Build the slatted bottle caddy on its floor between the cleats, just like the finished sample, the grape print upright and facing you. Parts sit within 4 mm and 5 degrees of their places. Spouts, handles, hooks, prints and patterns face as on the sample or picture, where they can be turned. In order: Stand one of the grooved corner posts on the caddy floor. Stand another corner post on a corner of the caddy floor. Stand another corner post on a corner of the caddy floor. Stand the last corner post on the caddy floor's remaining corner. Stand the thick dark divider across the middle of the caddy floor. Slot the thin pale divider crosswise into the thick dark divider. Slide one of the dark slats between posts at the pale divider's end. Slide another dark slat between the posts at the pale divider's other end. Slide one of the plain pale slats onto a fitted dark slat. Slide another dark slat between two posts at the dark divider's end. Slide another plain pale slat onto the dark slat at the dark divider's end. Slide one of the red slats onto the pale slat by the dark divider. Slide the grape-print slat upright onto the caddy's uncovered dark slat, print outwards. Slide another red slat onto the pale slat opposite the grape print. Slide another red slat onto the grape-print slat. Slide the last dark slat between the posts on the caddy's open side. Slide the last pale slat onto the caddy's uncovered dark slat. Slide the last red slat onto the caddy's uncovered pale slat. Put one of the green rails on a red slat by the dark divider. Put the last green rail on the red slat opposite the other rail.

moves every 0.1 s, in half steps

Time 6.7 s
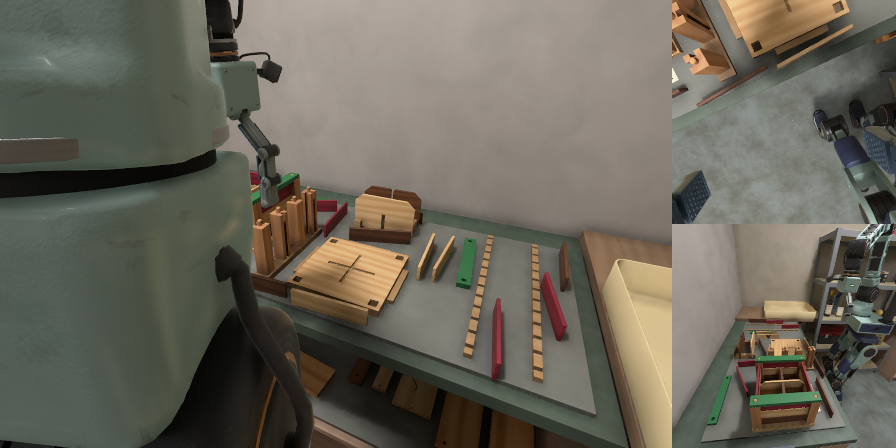C529 R460554366500600501581500441138e479450287

hold
B501501500
B502505502
B504510504
B506514505
B509518506
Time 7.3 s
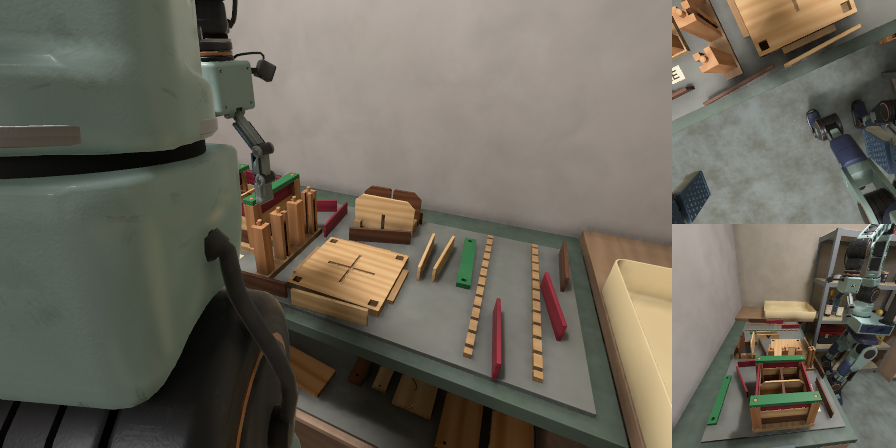C529 R457554369500600501581501442138e477450290

B510523508
B512526510
B513529511
B514532512
B515535513
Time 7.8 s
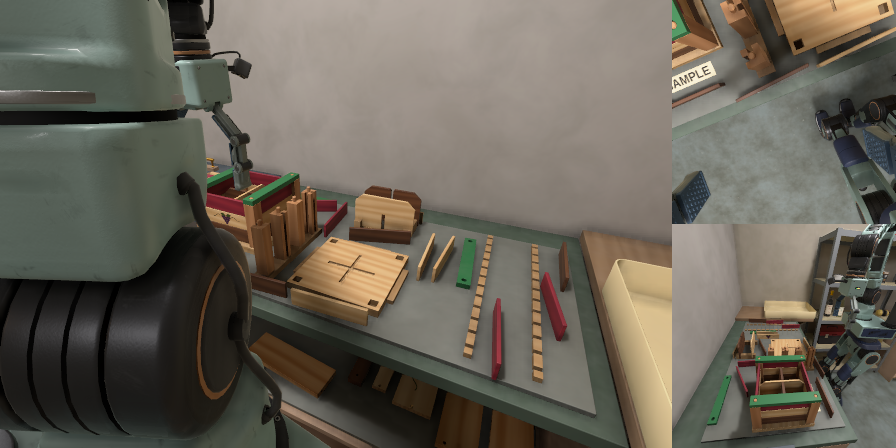C529 R445554382500600501584501445138e468450304

B516536513
B517537513
B516537513
B516537514
B516536513
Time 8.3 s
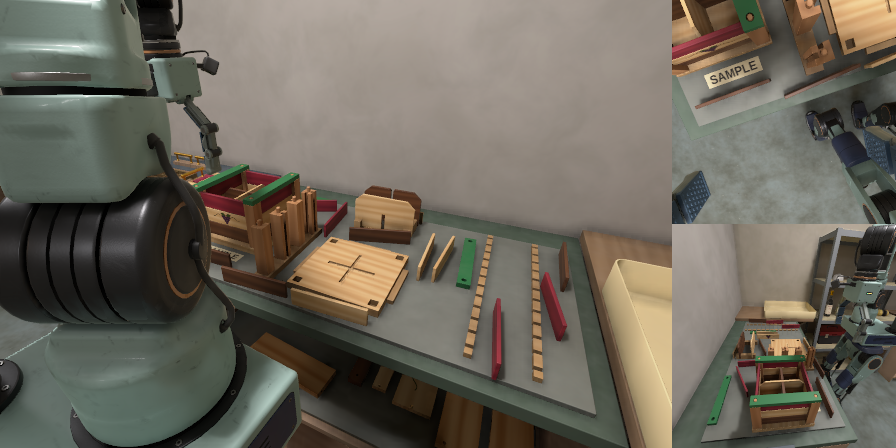C529 R427554399500600501586500450138e454450323

B516535513
B515533512
B513530511
B512527510
B510523509
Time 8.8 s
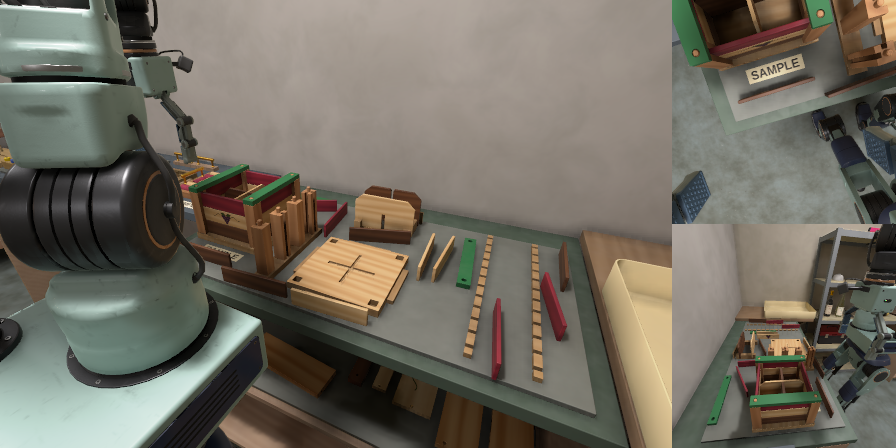C529 R411554413500600501588500453138e441450338

B509519507
B507515505
B505511504
B502506503
hold
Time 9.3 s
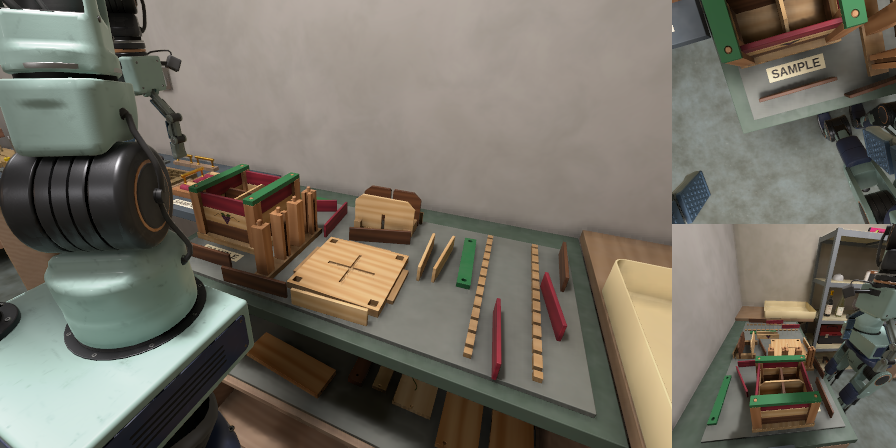C529 R404554419500600501589500455138e436450345

hold
hold
hold
R506500499500500500460
R516500497500500500460
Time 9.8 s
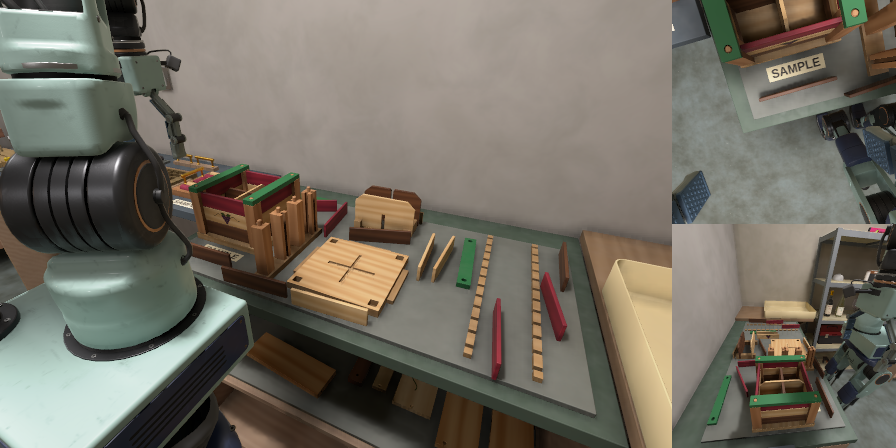C529 R404554419500600501589500455137e436450344

R539500490500500500460
R564500484500498500460
R590500479500498500460
R603502476500498500460
R609516475500496500460
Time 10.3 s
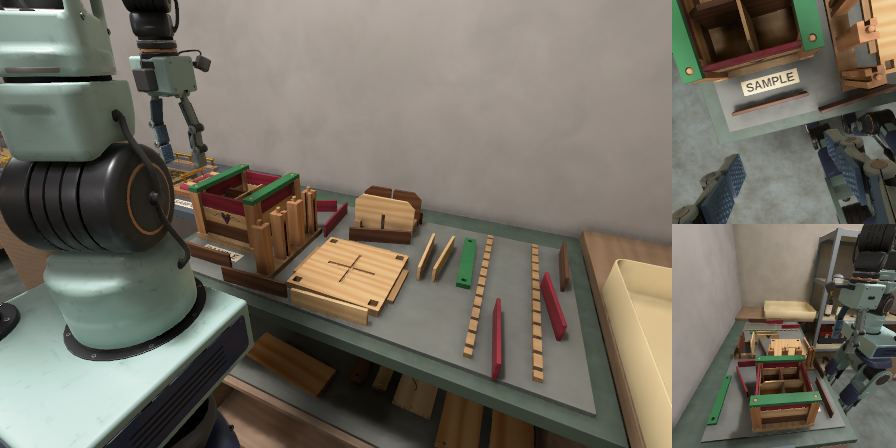C529 R423554415500600501590501456073e438448335

R609534475500496498472
R607560475
R605580475500498498500
R590582479
R570574483500498498500
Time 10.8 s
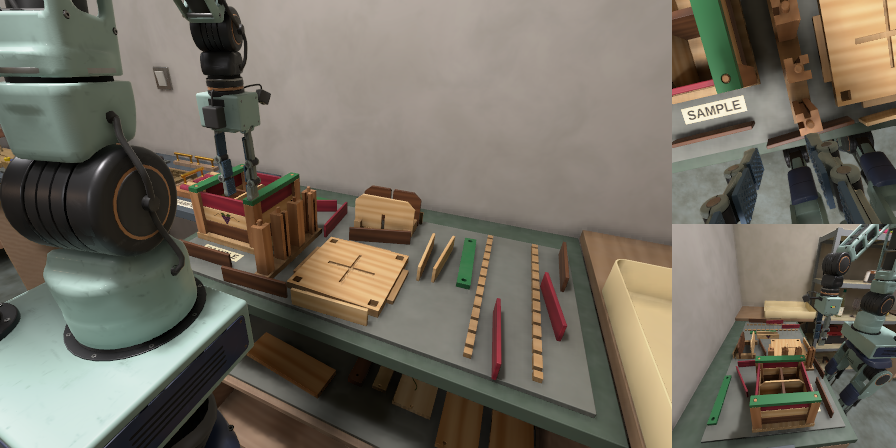C529 R452571408500600501591501459045e443448338

R543550489
R522526495
hold
hold
hold
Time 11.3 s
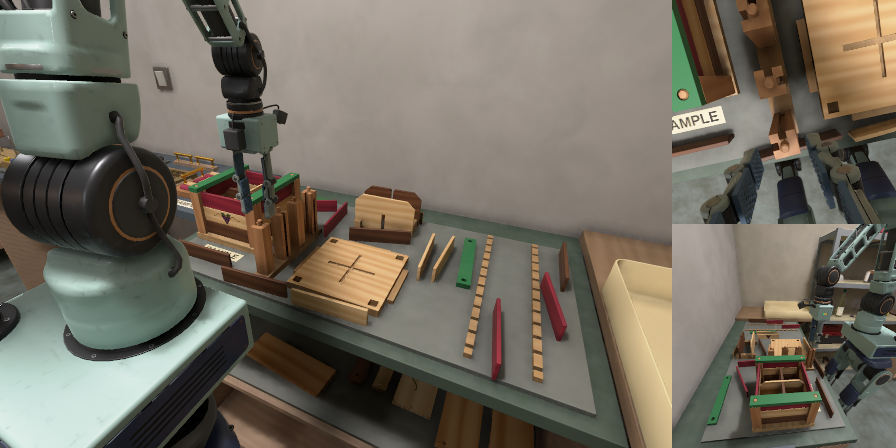C529 R458578406500600501591500459045e445449342

R500500500
R500502500
R500512498
R499524496500498502500
R500538498
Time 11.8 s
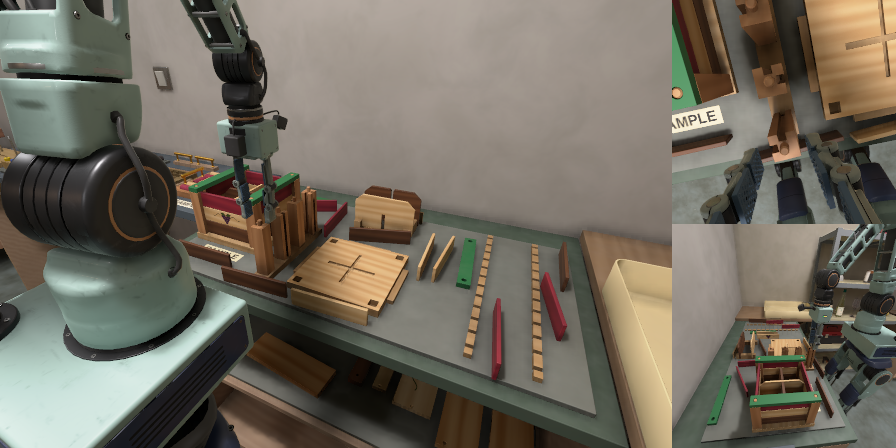C529 R458582406500600501592501460045e445450344

R500550500
R498550500
R500542500
R500526500
R500514500500500500476
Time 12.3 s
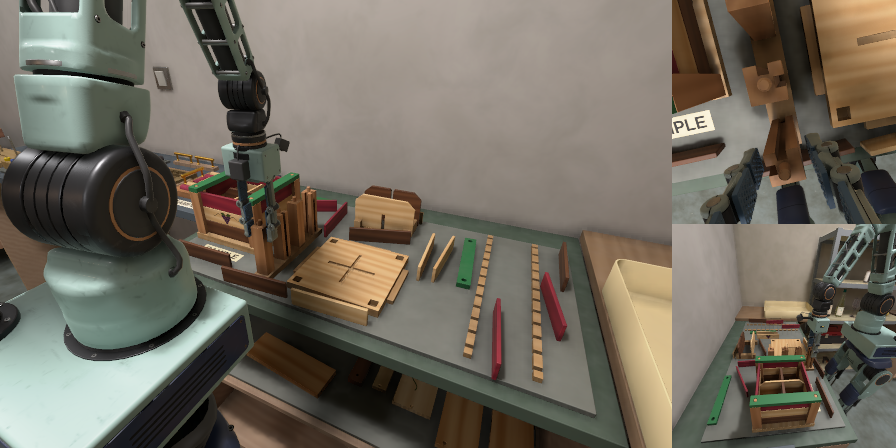C529 R458593406500600501592501460045e448453353

hold
hold
R500500500
hold
hold
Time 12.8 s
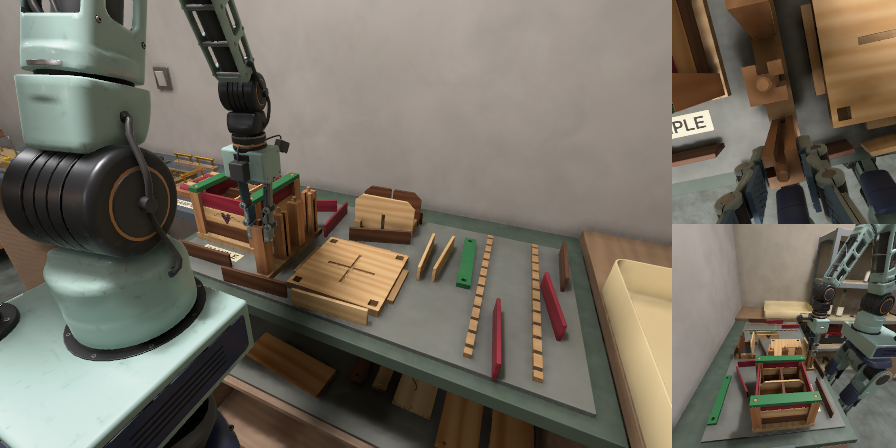C529 R458593406500600501592501460028e448453354

R500498500
R500492500500500500490
R500480500
R502460498
R507448496
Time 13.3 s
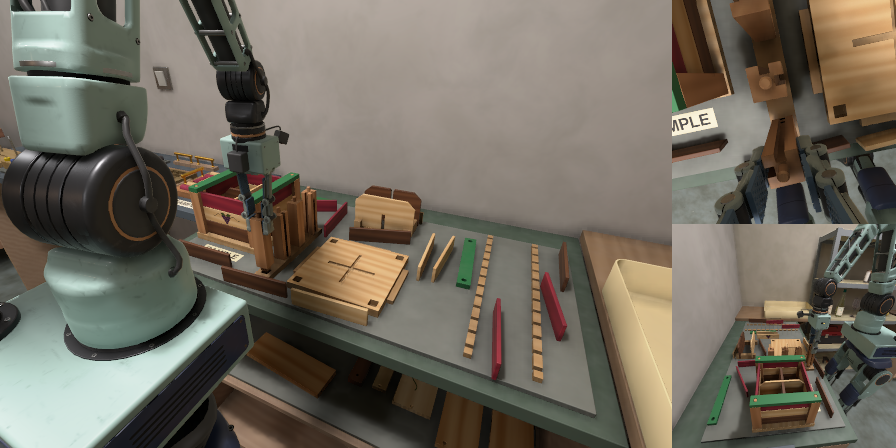C529 R458587405500600501592501460028e447451349

R524458489
R544476478500502500500
R571490466
R589496456500502498500
R598500452500504498500
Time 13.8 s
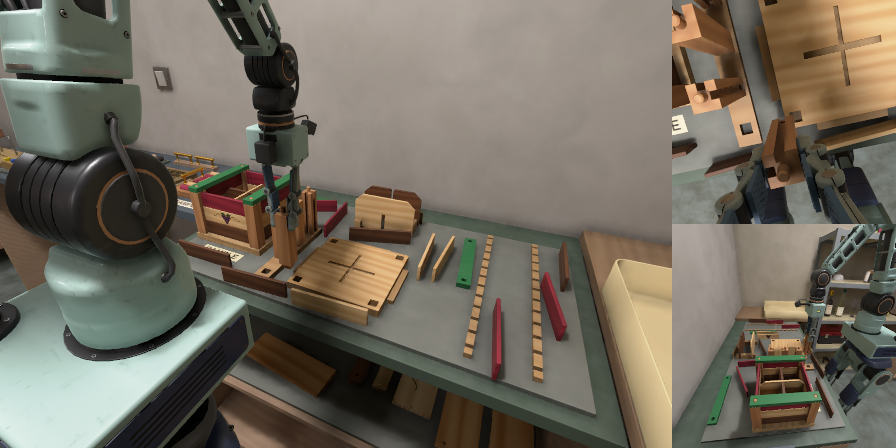C529 R475582397500600501591501459028e448449341

R602502450
R604500449
R602500450500502498500
R602500452500504498500
R600502452
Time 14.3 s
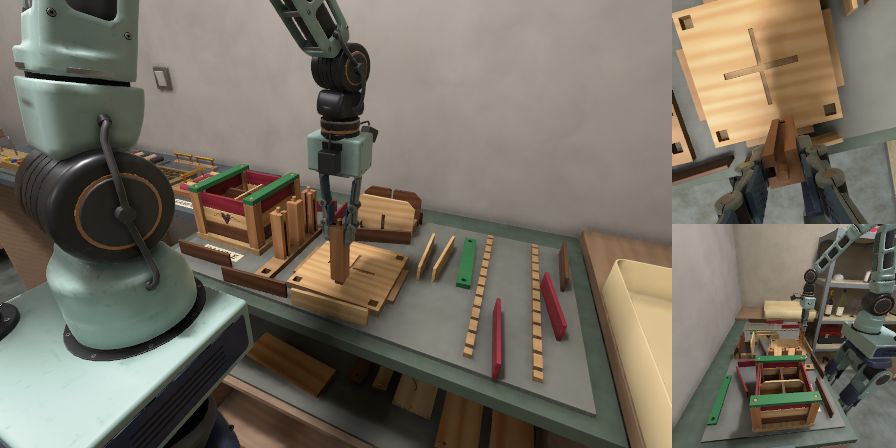C529 R503582383500600501590501457028e455450341

R587510457498502498500
R571518466
R544522478500502498500
R522520489
R507512496
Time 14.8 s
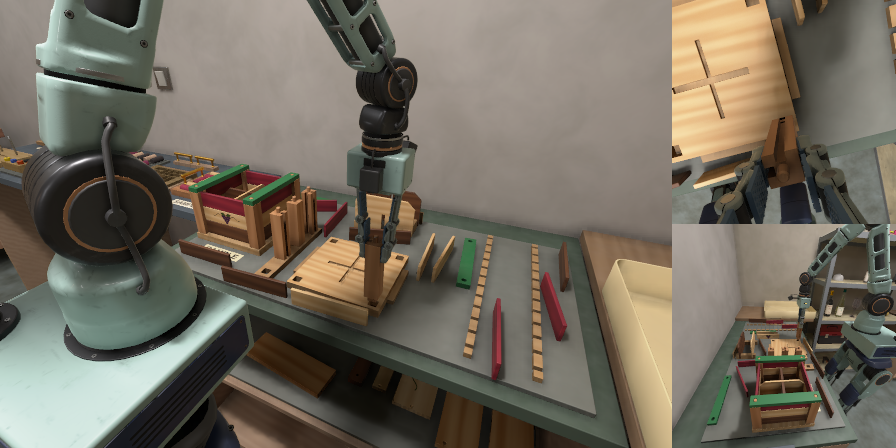C529 R517587376500600501590500455028e465453344

hold
hold
hold
R500504500500500502500
R500510500
R500510500500500502500
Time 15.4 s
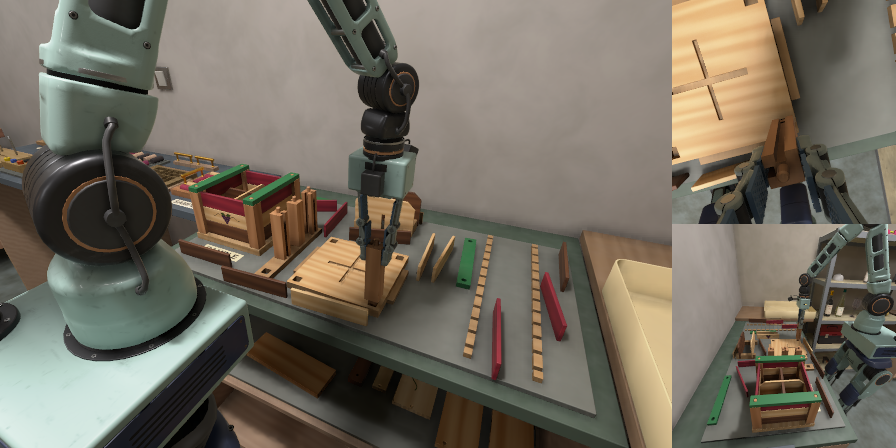C529 R517588376500600501589501455028e466454345

R500508500
R500508500
R500510500
R500514500
R500520500
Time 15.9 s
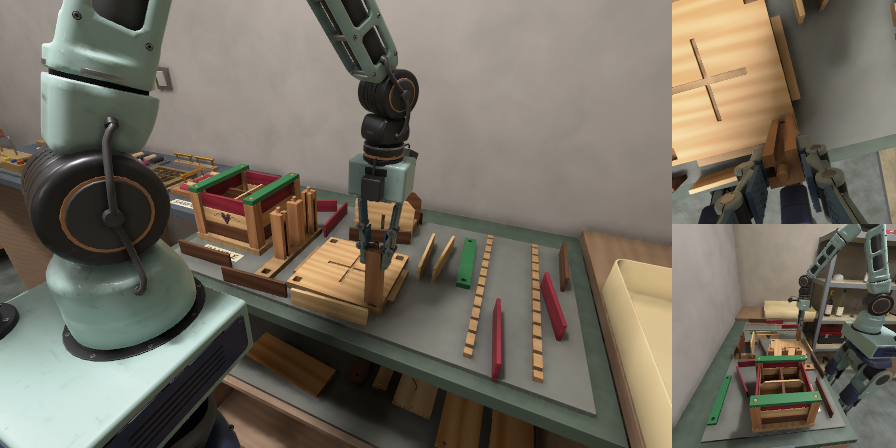C529 R517590376499600501590501455028e467455346

R500526500
R500530500
R498532500
R498534500
hold
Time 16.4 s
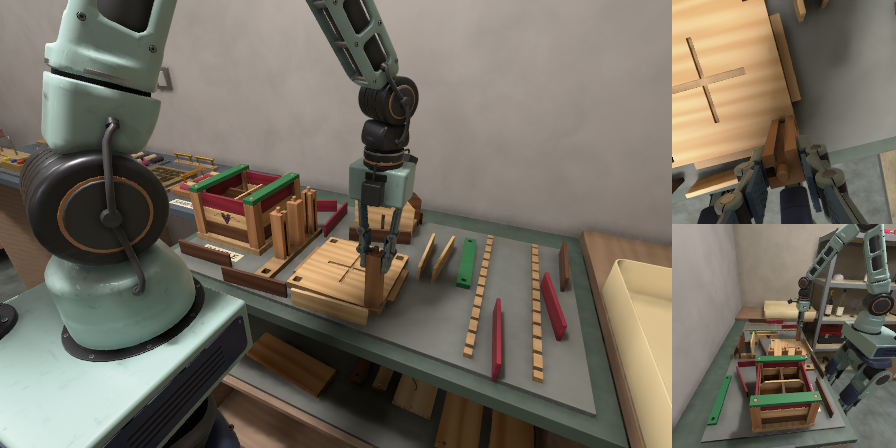C529 R517592376499600501590501455028e469455348

R498528500
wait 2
R498516500
R498506500500500500511
R498502500
hold
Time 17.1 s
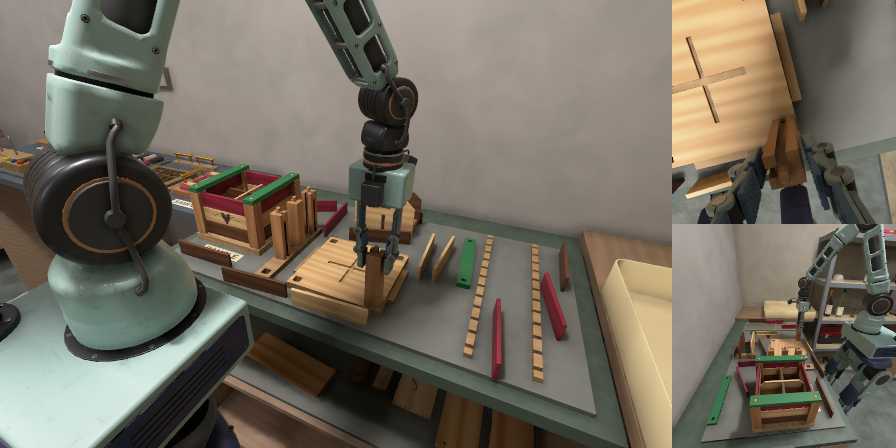C529 R517593377499600500590501455039e469456347

hold
hold
R500492500
R500480500
R500456500
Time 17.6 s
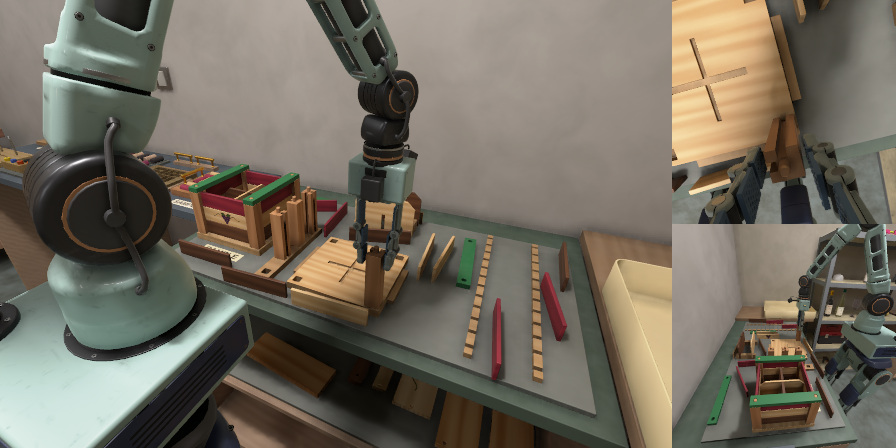C529 R517589376499600501590501455039e467455346

R498438502
R494434509
R484444522
R467466546
R451486568500500500506
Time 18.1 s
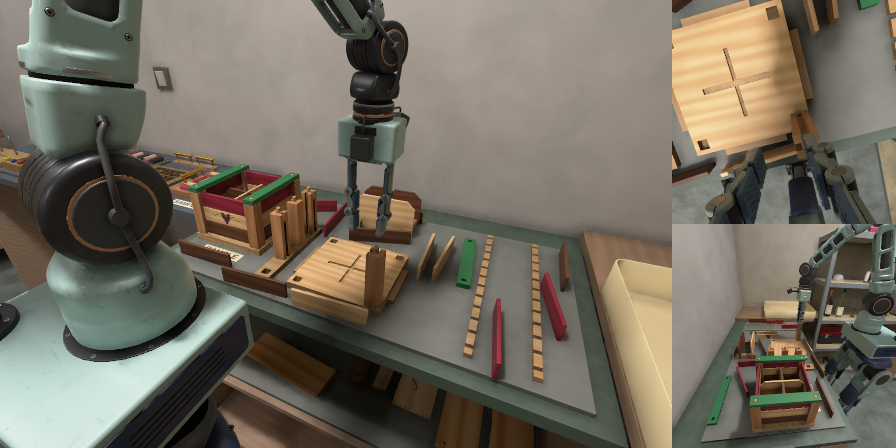C529 R512575384500600501589501455039e458451340

R440498582
R433500590
R431502590
R432500592
R432500592
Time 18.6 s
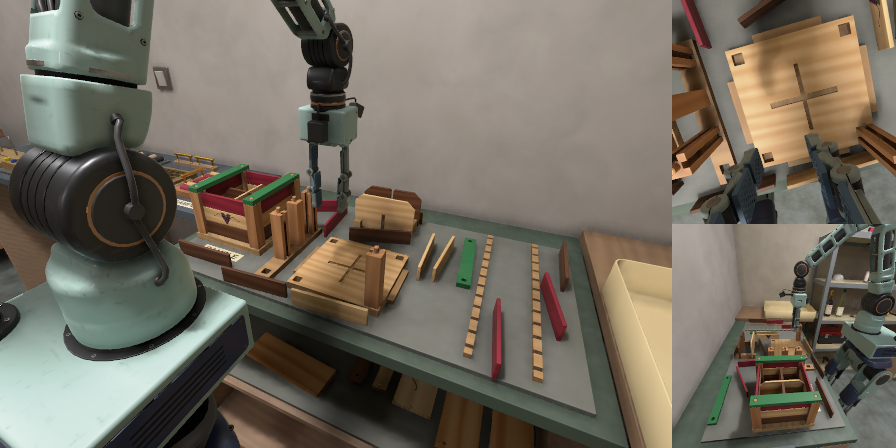C529 R494575408500600500589500455045e456452348

R432500592502500500500
R432500592
R433500590
R441504578
R452508563
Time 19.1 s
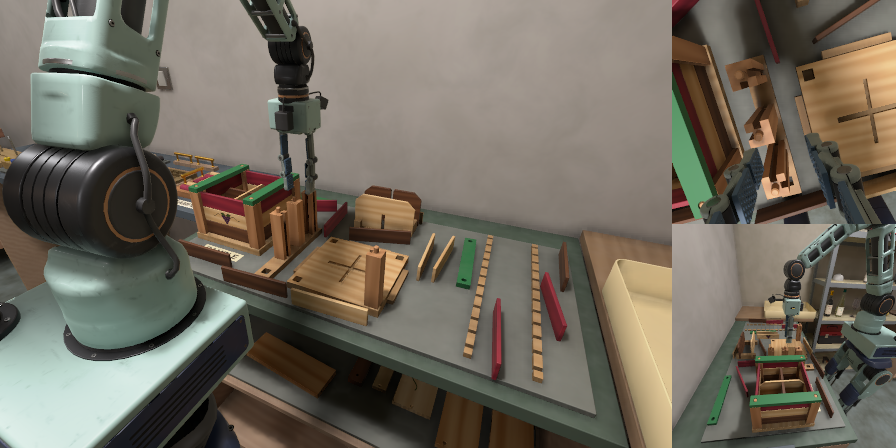C529 R476576432500600501589500455045e453457361

R470514541
R486516521
R495512507502500500500
hold
hold
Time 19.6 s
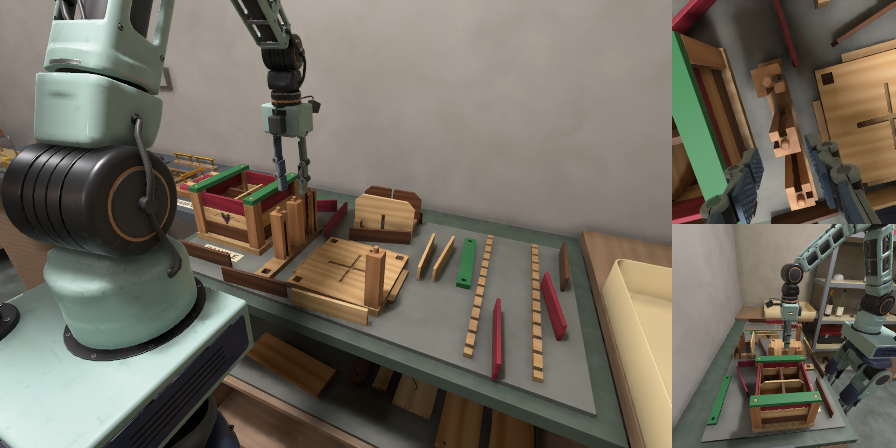C529 R473578436500600501589500455045e453459366

hold
hold
hold
R500510500
R502524502
R502540502
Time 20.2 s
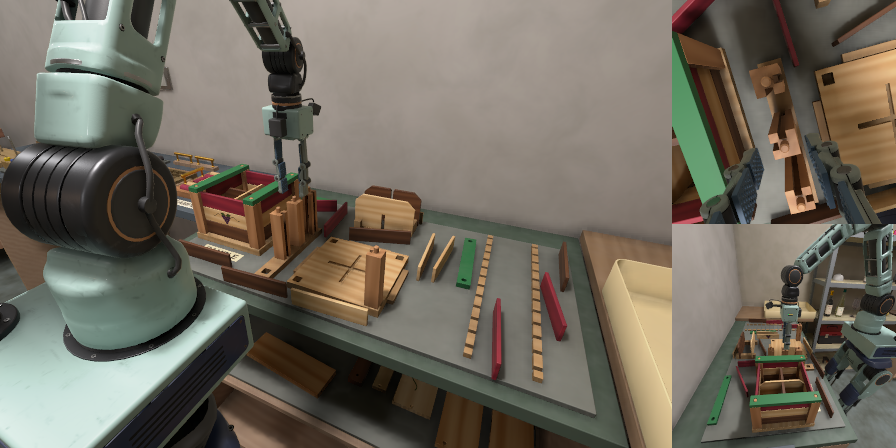C529 R473581436500600501589500455045e453460367

R502550500
R500550498
R500544500
R500528500500500500500
R500514500500500500476
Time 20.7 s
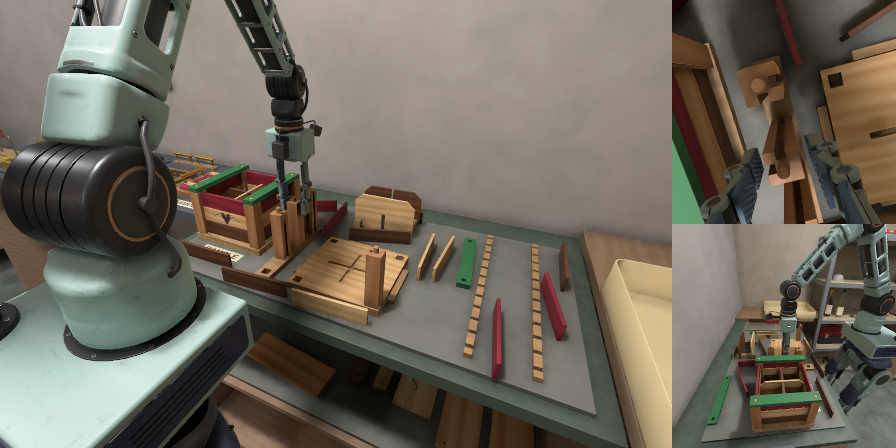C529 R473592436500600501589500455045e455464373

R500504500500500500500
hold
hold
hold
hold
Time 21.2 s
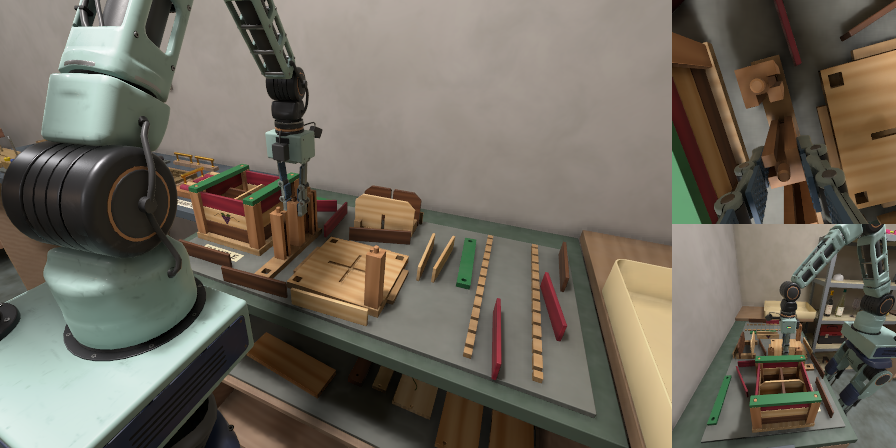C529 R473593436500600501589500455028e455464373

R500498500
R500490500500500500490
R500476500
R504460499500498500500
R509454496500492500500
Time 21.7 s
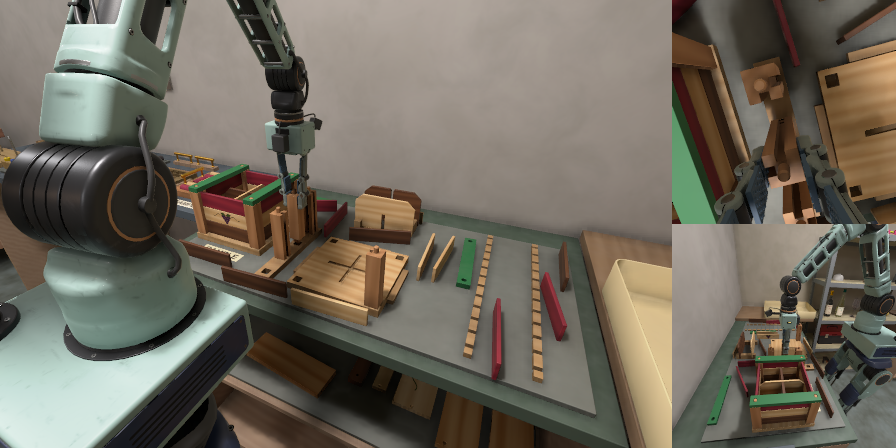C529 R474587436500600501590500457028e454462370

R533468491500478500500
R558486484500460500500
R583498476498444500500
R598500469500432500500
R605500467500426500500
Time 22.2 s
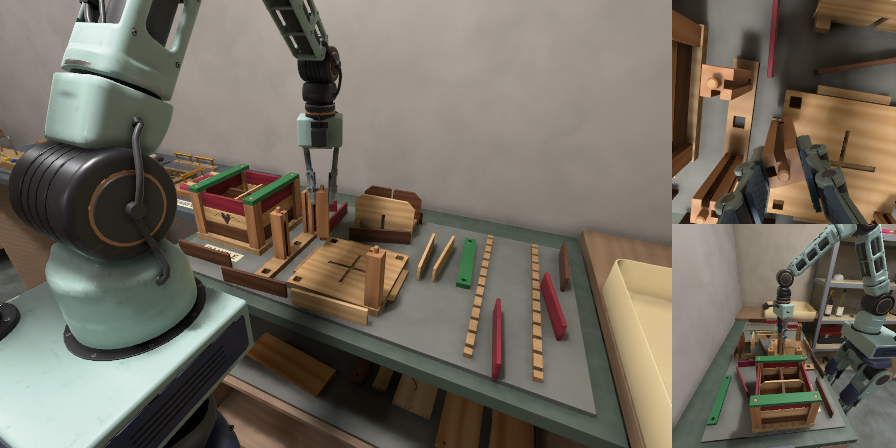C529 R494584430500600501600500503028e463461365

R607500467500424498500
R606500469500424498500
R606500469500424500500
R607500467500424500500
R605500467502424498500
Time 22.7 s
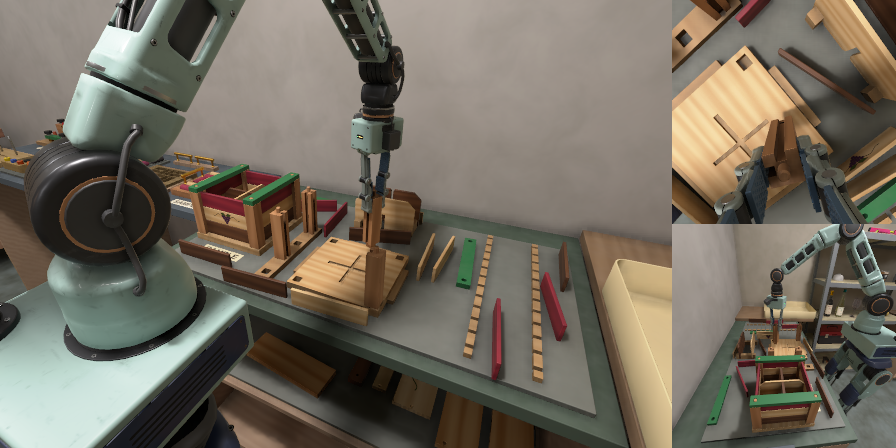C529 R523584421500600500574500568028e480466360

R592502472502434498500
R575506478500446498500
R547514488500464498500
R521520493500482500500
R506512499
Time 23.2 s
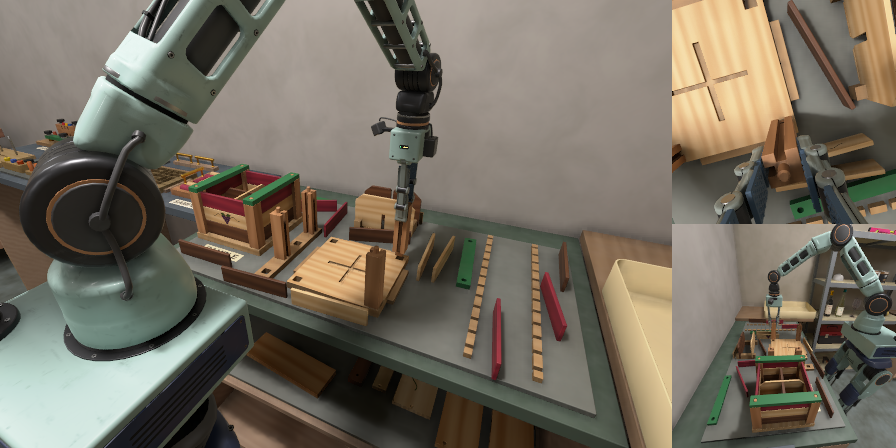C529 R537587417500600500545500589028e490471357

R502504500
R500500500500500498500
hold
R500498500500500500500
hold
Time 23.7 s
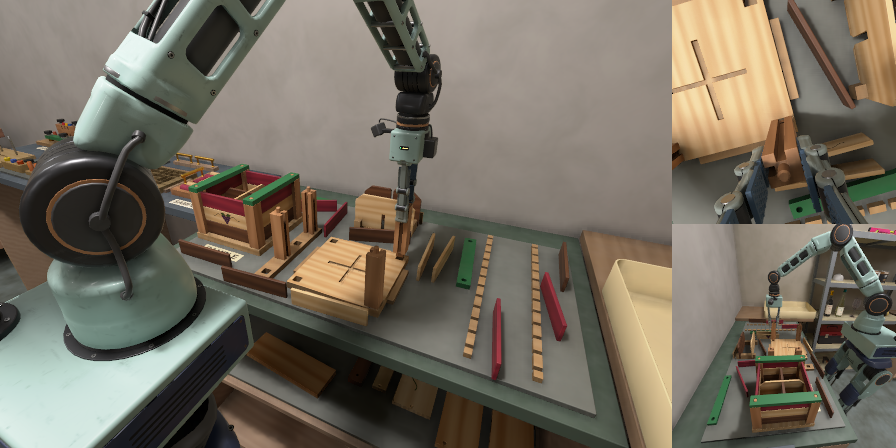C529 R537587416501600500545499589028e491471357

R500500500
R500504500
R500508500500500502500
R500508500
R500508500
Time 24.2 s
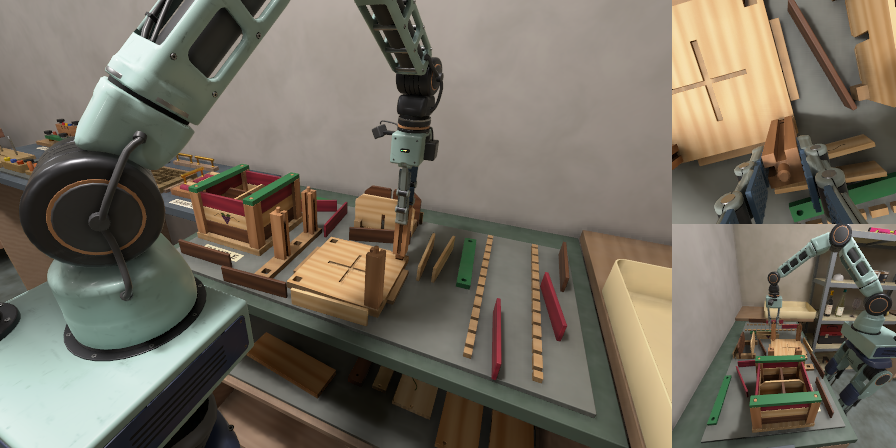C529 R537588417500600501545499589028e491472357

R500508500
R500510500
R500514500
R498520500
R498524500
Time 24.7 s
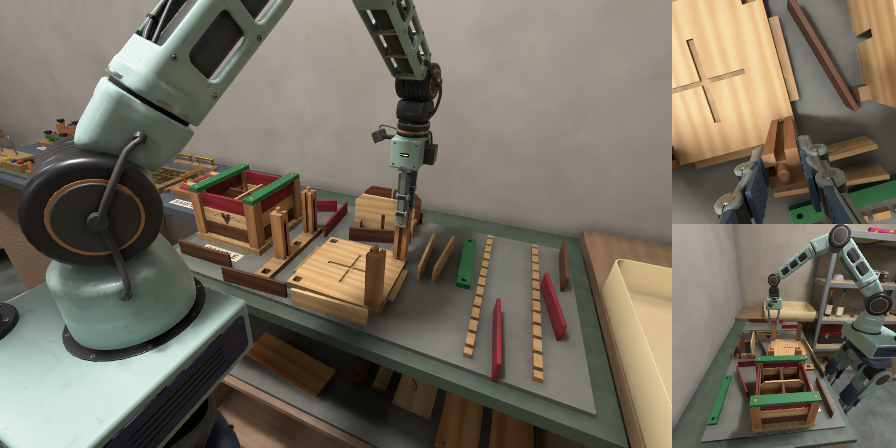C529 R537591417500600501545499589028e492473358

R500528500
R500532500
R500532500
hold
hold
R500514500
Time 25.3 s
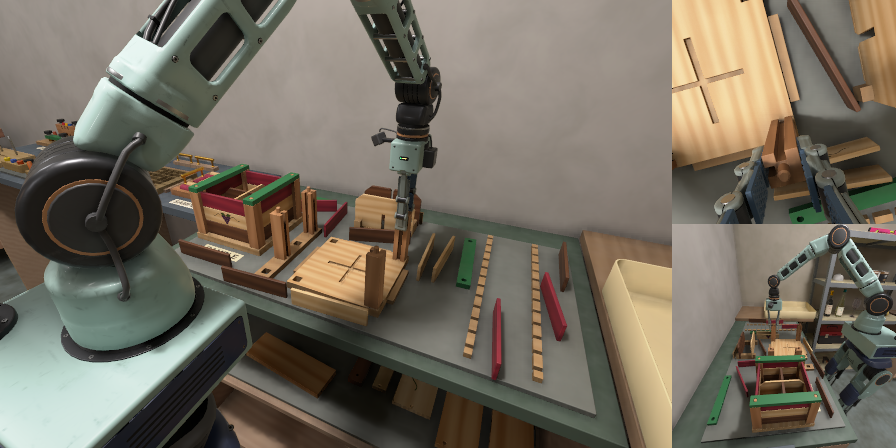C529 R537592417500600501545499589028e493474359

R500504500500500500511
R500502500
hold
hold
R500498500
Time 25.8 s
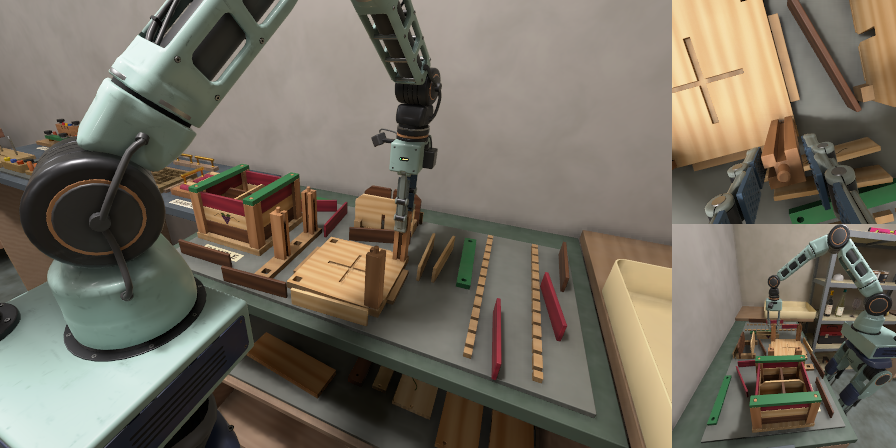C529 R538592417500600501545499589039e493474359

R500492500
R500480500
R498454502
R495434503
R482432510
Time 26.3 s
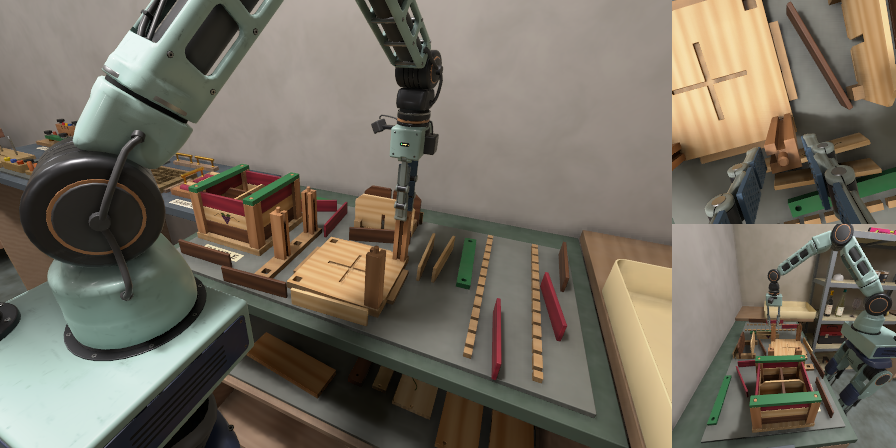C529 R537583417500600501545499589039e489470356

R464444522
R437466540
R415486551500500500506
R404496557
R402498560
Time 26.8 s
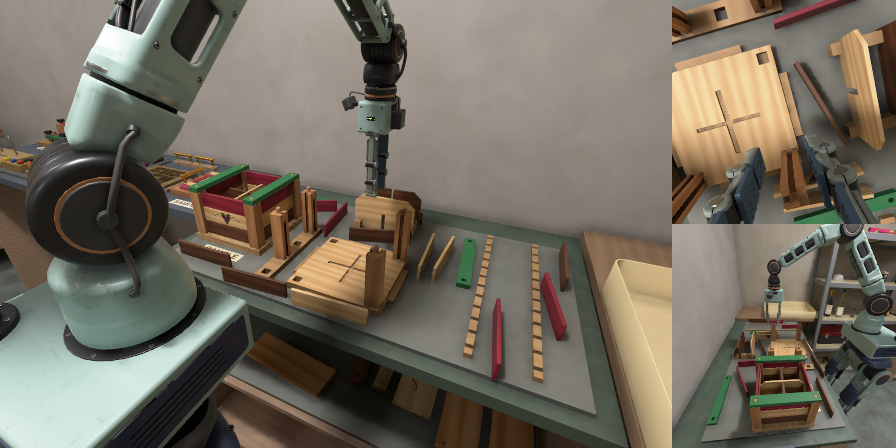C529 R519575428501600501545499589045e480465359

R400500560
R400502560
R401500562
R402500560
R415504553
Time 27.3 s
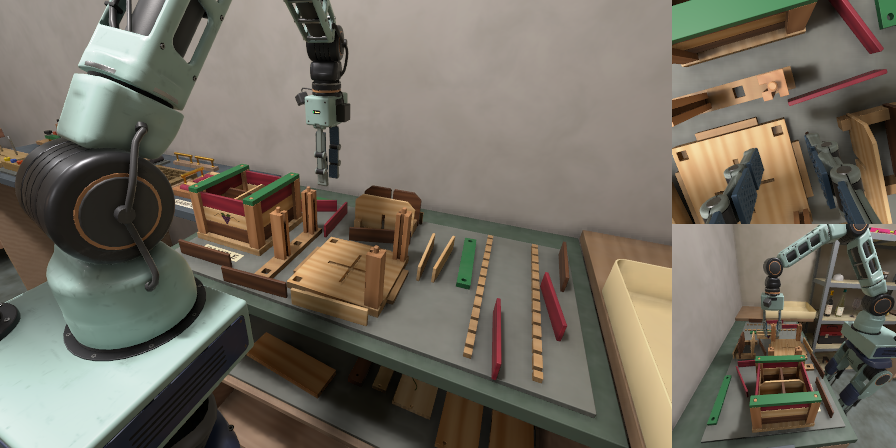C529 R492575445501600501545499589045e471466368

R430508544
R457514528
R478518513
R493514504
R498506500
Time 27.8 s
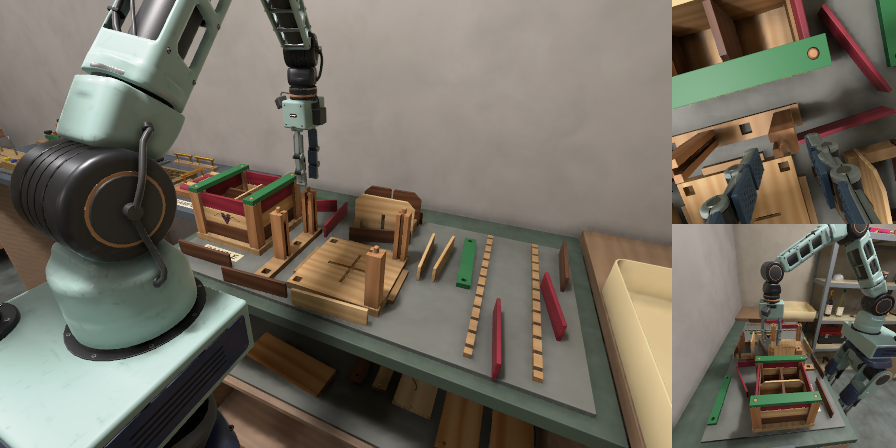C529 R481578451500600501545499589045e468468373

hold
hold
R500510500
R500524500
R502542500498500500500
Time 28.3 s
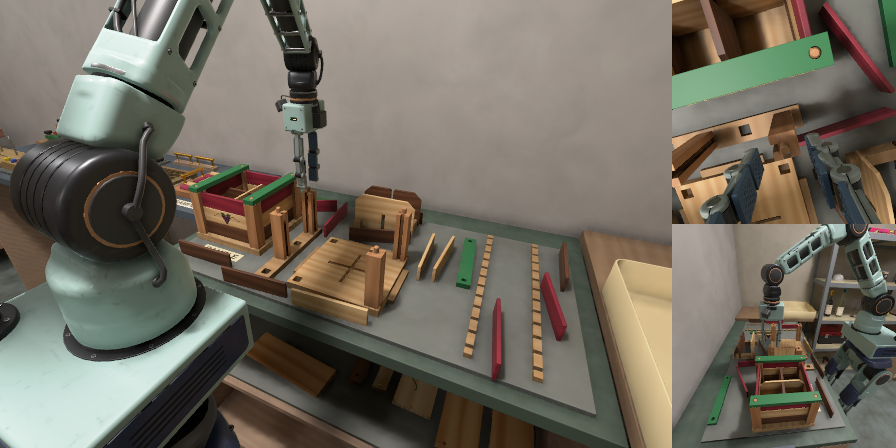C529 R481581451500600501545499589045e469469374

R500552500
R500550500
R500540500
R502528500
R502516500
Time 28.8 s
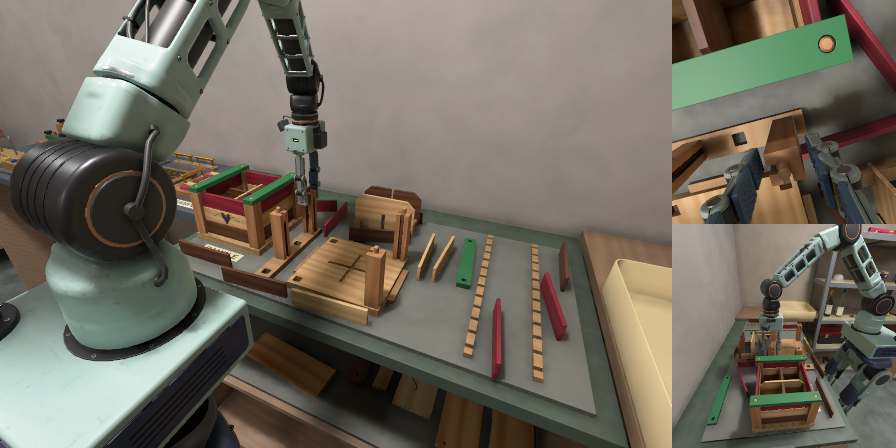C529 R481592451500600500545500589045e470474379

hold
hold
R500500500500500500476
hold
hold
